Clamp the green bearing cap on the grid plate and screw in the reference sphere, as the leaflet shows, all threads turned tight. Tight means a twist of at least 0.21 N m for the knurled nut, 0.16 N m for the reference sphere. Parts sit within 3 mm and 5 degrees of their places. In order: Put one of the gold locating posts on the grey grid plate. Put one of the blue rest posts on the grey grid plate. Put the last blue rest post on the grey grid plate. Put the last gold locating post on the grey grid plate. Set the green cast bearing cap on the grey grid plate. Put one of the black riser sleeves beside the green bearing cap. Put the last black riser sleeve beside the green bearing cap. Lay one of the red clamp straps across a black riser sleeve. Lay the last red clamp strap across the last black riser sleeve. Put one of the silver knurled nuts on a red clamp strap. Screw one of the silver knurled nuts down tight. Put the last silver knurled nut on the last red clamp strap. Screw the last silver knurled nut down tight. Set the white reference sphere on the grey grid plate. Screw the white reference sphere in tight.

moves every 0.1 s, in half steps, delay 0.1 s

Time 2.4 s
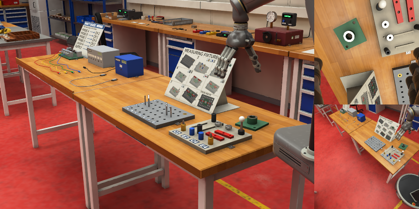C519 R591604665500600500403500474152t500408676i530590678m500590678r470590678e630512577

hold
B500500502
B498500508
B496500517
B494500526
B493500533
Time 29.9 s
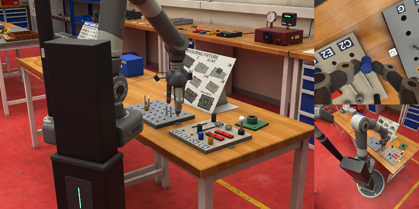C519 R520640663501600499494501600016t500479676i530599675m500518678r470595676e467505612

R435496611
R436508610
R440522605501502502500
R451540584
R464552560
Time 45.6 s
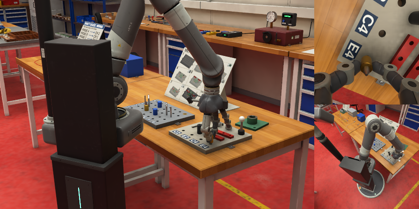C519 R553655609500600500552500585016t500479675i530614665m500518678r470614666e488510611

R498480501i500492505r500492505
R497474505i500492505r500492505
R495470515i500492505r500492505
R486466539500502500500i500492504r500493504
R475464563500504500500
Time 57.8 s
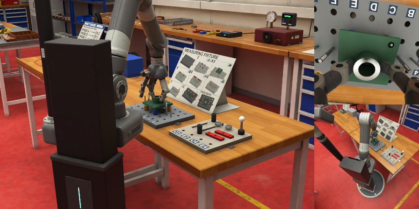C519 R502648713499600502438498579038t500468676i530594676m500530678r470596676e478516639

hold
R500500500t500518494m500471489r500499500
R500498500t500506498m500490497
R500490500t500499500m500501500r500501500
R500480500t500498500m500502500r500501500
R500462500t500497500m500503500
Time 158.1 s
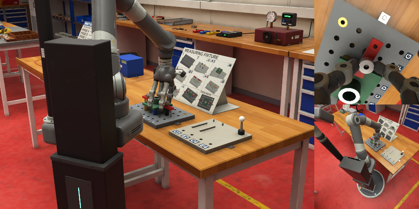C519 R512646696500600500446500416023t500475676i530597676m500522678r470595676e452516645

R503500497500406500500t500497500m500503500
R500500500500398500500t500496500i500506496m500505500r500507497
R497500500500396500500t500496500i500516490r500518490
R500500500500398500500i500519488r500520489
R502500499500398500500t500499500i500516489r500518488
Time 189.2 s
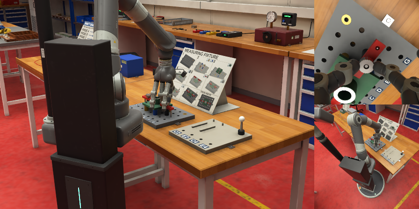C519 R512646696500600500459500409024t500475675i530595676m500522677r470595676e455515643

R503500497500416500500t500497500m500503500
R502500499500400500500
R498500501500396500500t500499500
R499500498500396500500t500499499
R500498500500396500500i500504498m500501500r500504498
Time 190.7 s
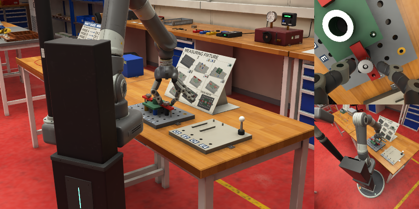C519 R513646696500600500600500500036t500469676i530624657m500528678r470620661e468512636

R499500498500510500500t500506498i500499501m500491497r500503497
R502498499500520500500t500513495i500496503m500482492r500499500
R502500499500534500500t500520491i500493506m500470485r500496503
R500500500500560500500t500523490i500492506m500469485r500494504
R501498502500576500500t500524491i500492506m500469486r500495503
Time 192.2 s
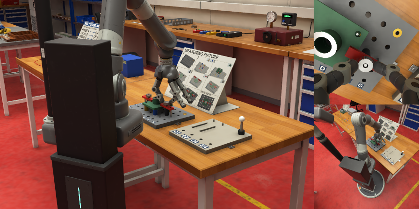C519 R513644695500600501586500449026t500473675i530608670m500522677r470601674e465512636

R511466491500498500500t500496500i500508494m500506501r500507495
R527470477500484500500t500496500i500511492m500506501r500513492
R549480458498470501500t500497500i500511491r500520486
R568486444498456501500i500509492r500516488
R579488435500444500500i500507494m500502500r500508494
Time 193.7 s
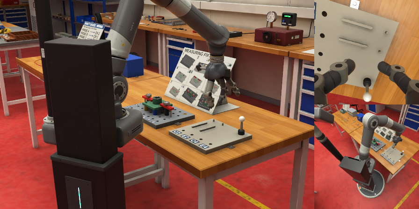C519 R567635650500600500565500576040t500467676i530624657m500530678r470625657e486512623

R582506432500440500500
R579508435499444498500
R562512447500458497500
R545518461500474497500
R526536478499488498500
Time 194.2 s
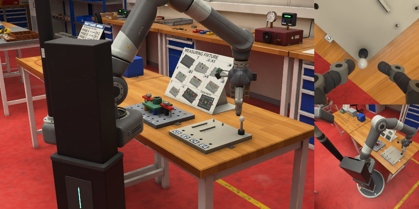C519 R587638633500600500520500598040t500467676i530624657m500530678r470625657e503519619

R510556494
R500578500500500500500
R498584501
R500568500e526524518
R498542501
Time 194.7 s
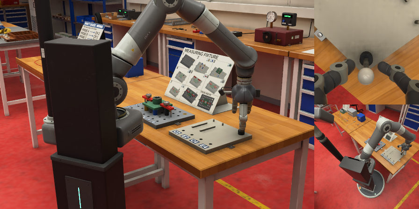C519 R589656632499600500518500598040t500467676i530624657m500530678r470625657e511525621

R498518501
hold
hold
hold
R497498500t500504500m500497500
Rm500496500
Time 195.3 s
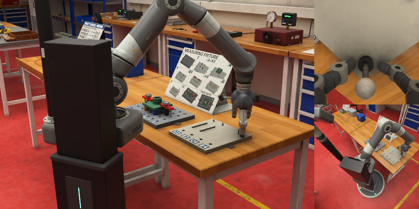C519 R589660632500600500518500598040t500467676i530624657m500530678r470625657e513527623

Rt500504500
Rt500504500m500496500
Rt500504500m500496500
Rt500504500m500496500
Rt500501500m500496500
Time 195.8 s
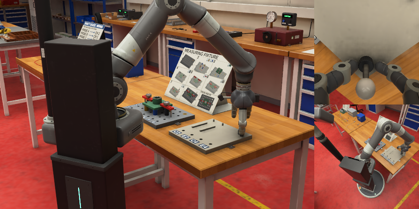C519 R589660632500600500518500598028t500473676i530624657m500524678r470625657e513527623

Rt500499500m500496500
Rt500503499m500496499
Rt500511497i500495505m500486495r500495504
R499498498t500518494i500493506m500477490r500493506
R500494500t500519493i500493506m500474488r500493506
R500490500t500519493i500492506m500473488r500492506
R500488500i500492506r500492506
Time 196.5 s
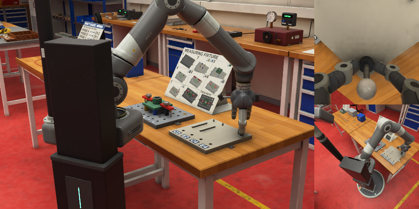C519 R589659632500600500518500598022t500476675i530616664m500521677r470617664e513527623

R500484500i500492506r500492506
R498478501i500492505m500472488r500492505
R492474509i500493505r500492505
R483472520500498500500i500495503r500493504
R464478544500492500500i500496502r500493504
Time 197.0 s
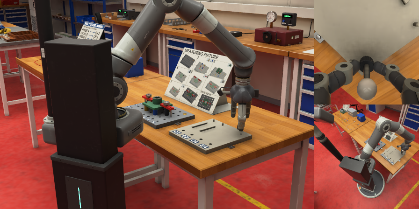C519 R587653634500600500518500598022t500476675i530606672m500521677r470604672e509524622

R445484568500484500500i500500499
R428490585500480500500i500498501r500496502
R420492598500476500500i500496502r500497501
R416494601500474500500i500494503
R416498601500474500500i500496502r500497501
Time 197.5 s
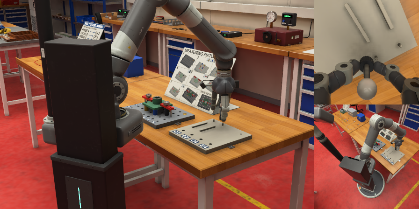C519 R567650658501600500498500600022t500476675i530600674m500521677r470598675e497518627

R417500600500474500500i500497501r500497501
R416502601498474501500i500497501
R419504602501474502500
R420508600501476502500i500498501
R427512589501478502500
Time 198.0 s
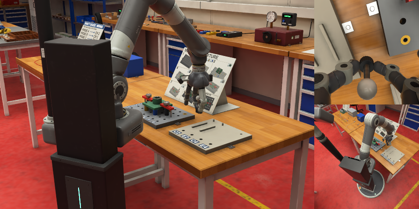C519 R547651683500600500476500597022t500476675i530596676m500521677r470595676e490517633

R436514576500482500500
R456516551500490500500
R477514528501496502500
R491508511
hold
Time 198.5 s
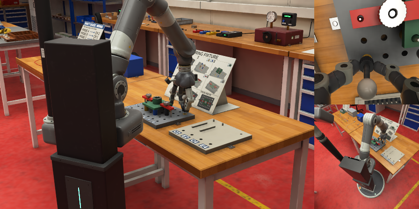C519 R534655698500600500465500594022t500476675i530595676m500521677r470595676e487520641

hold
hold
R503502500
R503506500
R503512500
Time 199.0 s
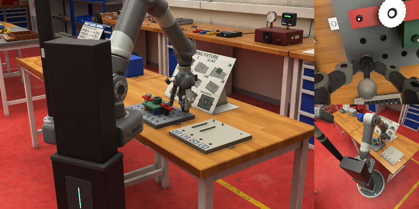C519 R534656698500600500465500594022t500476675i530595676m500521677r470595676e488521642

R503514500
R500508500
R500502500
hold
hold
R500500500500548500500t500517494m500474490
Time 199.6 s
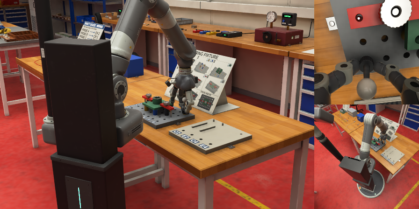C519 R535658698500600500465500594022t500476675i530595676m500521677r470595676e489521643

R500500500500596500500t500516494m500476490
R500500500499612498500t500515495m500477491e465504527
R501502502499614498500
R501500502500614500500t500514495m500478491
R503500500502614499500m500479492
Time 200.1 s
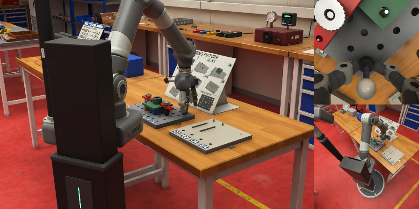C519 R535658698500600500553500585022t500476675i530595676m500521677r470595676e481522649

R503502500502612499500
R503502500500612500500
R503502500500614500500
R503500500500614500500
R502500499500612500500e462516533
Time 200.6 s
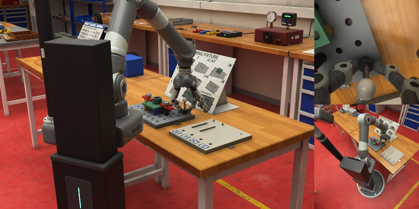C519 R534658698500600500600500492022t500476676i530595676m500521677r470595676e472525655

R502502499500612500500
R502502499502612499500
R502500499500614500500
R502502499500614500500
R502502499500612500500
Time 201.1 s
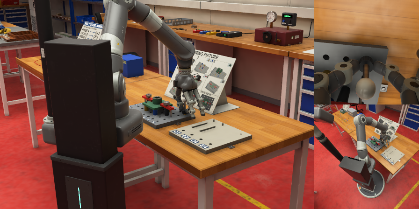C519 R534658698500600500538501408022t500476675i530595676m500521677r470595676e461531665

R502500499500612500500
R502500499500606500500
R502500499500566500500
hold
R503500497500502500500
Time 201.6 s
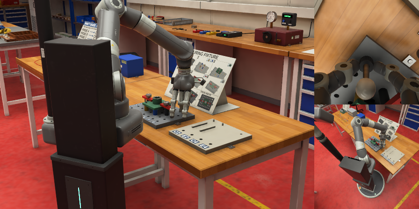C519 R534658698500600501457501410022t500476675i530595676m500521677r470595676e454537671

hold
R503502497t500511496m500485494
R503502497499496498500t500504499m500495499
R503500497499484498500t500499500m500501500
R503498497500446500500t500498500m500502500
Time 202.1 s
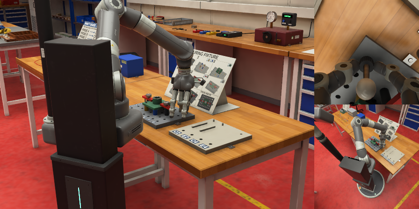C519 R534658698501600500462501408024t500475676i530595676m500522678r470595676e454537671

R503496497498406501500t500497500m500502500
R502494499498390501500t500496500m500503500
R500496500500386500500
R500498500500388500500i500502499m500502500r500502499
R500500500500388500500i500515492m500502500r500515492
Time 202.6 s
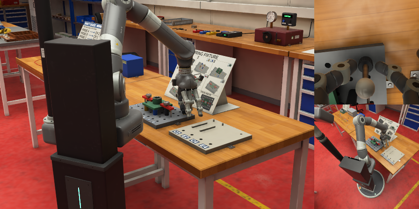C519 R535657698500600500548500413032t500471676i530595676m500526678r470595676e463530663

R500500500500388500500i500519489r500517491
R500500500500388500500i500519488r500516490
R500498500500388500500i500516489m500501500r500515489
R501498502498390501500i500511491r500513490
R500500500498390501500
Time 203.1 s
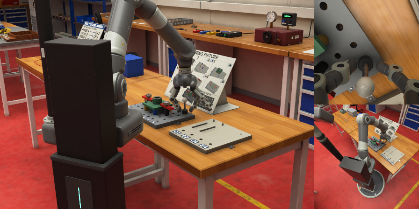C519 R535657698501600500599499513034t500470676i530621660m500528678r470620661e475523653

R498500501500388500500i500503497
R498500501500388500500t500499500i500502498r500502498
R500500500500390500500
R500500500500390500500e523496480
R499500498498388501500
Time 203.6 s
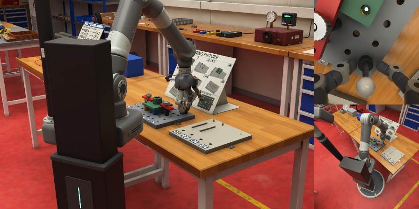C519 R535657698501600500545499589035t500470676i530624657m500528678r470624657e482522647

R499504498498388501500
R500506500500396500500
R500504500500436500500
hold
hold
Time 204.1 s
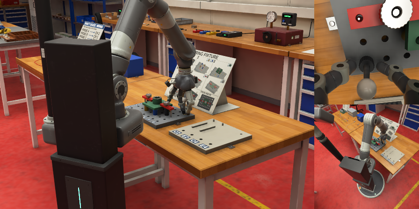C519 R534658698500600500464500593035t500470676i530624657m500528678r470625657e488521643

hold
R500500500500504500500t500504500m500496500
R500500500500510500500t500512500m500489500
R500500500500522500500t500504499i500499501m500495499r500499501
R500500500500536500500t500502500i500501500m500498500r500500501
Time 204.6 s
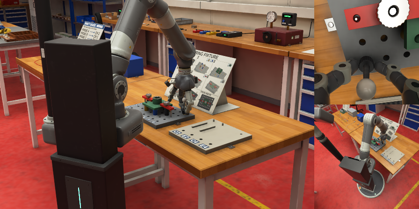C519 R535658698500600500473500596025t500475676i530624657m500523678r470624657e487521643

R500502500500566500500t500504498i500499502m500492497r500498502
R500500500500594500500t500511497i500494505m500484495r500494505
R500500500500606500500t500515495i500492507m500478492r500493506
R502500499502608499500i500490508r500492506
R502500499502608499500i500494505m500479492r500492506
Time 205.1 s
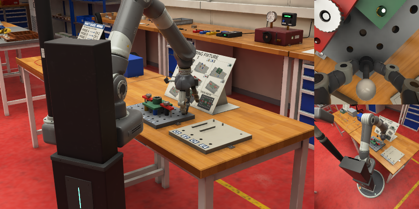C519 R535658698500600500546500589022t500476676i530616665m500521677r470619662e483522647

R503500500500608500500i500495504r500492506e468508527
R503500500500608500500i500497502r500492505
R502498499502608499500r500492505
R502498499502608499500i500499501m500480492r500492505
R503500500500608500500r500492505
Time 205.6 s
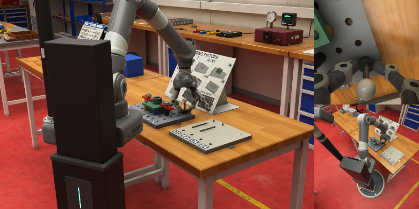C519 R535658698500600500600500504022t500475676i530607671m500520678r470606670e475524654

R503500500500608500500r500492504
R503498500500608500500
R503500500500608500500
R503500500502608499500t500515495r500497501
R502498499500608497500e456528535
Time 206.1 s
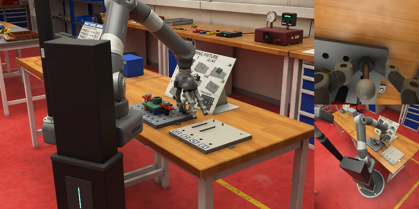C519 R534659698500600500544500410022t500476676i530608670m500520678r470597675e464529663

R502500499500606500500
R503500500500606500500
R503498497500600500500
R503498497500562500500
R503500497500522500500
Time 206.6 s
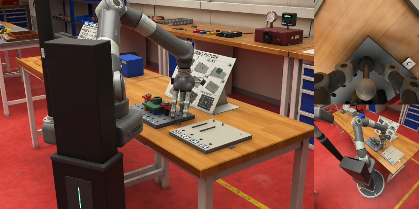C519 R534659698500600500458500409022t500476676i530608670m500521678r470595676e454538671

hold
R503498497
Rt500511496m500484494
R503498497500494500500t500504499m500494498
R503498497500482500500t500499500m500501500
R503496497499444498500t500498500m500502500
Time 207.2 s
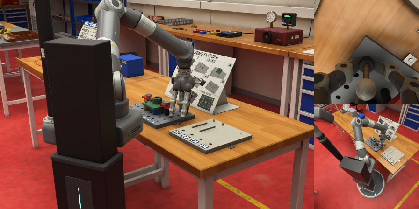C519 R534658698500600501459501409023t500476676i530608670m500522678r470595676e454537671

R503494497499406498500t500497500m500502500
R502494499500390500500t500496500m500503500
R502498499498388501500t500495500i500508494m500504500r500514493
R500500500498388501500t500497500r500520489
R500500500500388500500i500509493r500519488
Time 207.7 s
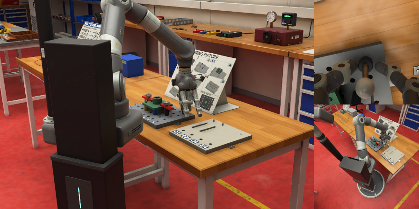C519 R535658698501600500538500408032t500471676i530610669m500526678r470598675e462530664

R500498500500388500500i500510492m500501500r500515489
R500498500500388500500i500508493r500511492
R501500502500388500500i500506495r500507494
R500500500500388500500r500504497
R500500500498390501500i500504497
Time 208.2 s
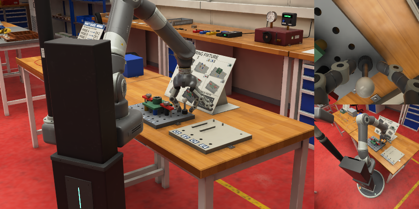C519 R535658698501600500600499503035t500469676i530622659m500528678r470623658e475523653

R498498501498390501500i500502498
R498500501500390500500
R500500500500388500500e523494480
R500498500500388500500i500502498
R498500501498388501500
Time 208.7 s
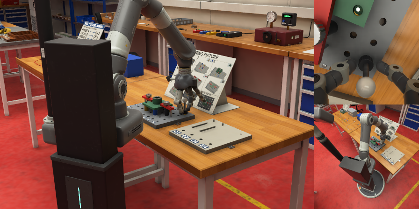C519 R535657698501600500544499590035t500469676i530623659m500528678r470625657e482521647

R499504498498390501500i500503497
R500508500500398500500
R500506500500436500500
hold
hold
